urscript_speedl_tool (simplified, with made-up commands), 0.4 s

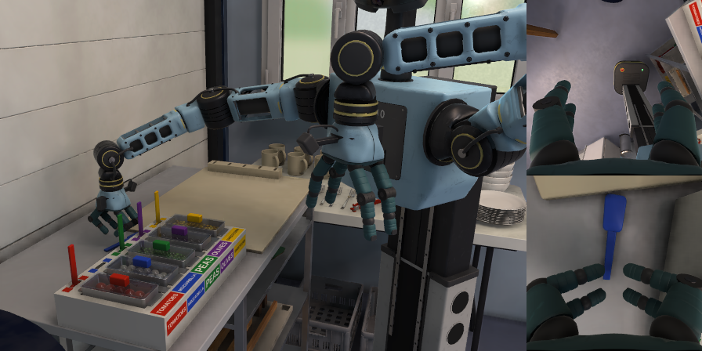R -385 580 1229, 1 100 1, 91 0 -41, 19, tips 19 -18 109, 19 18 109, -19 19 109, -19 -19 109. L 127 281 680, 0 100 0, -51 0 86, 112, tips 19 66 131, 19 -66 131, -19 -66 131, -19 66 131. Base. Camera 619, 0 32 95, 100 -1 0

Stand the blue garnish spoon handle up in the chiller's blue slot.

right: speedl(in_tool([0.030, -0.015, 0.053, 0.00, -0.02, 0.25]), a=5)
right: rq_move(205)
right: set_thumb([0.000, -0.003, 0.000])
right: set_index([0.000, 0.000, 0.000])
right: set_middle([0.000, -0.003, 0.001])
right: set_ring([0.000, 0.003, 0.001])
left: speedl(in_tool([0.000, 0.000, 0.000, 0.00, 0.00, 0.00]), a=5)
left: rq_move(0)
left: set_thumb([0.000, 0.000, 0.000])
left: set_index([0.000, 0.000, 0.000])
left: set_middle([0.000, 0.000, 0.000])
left: set_ring([0.000, 0.000, 0.000])
set_base([0.000, 0.000, 0.000])
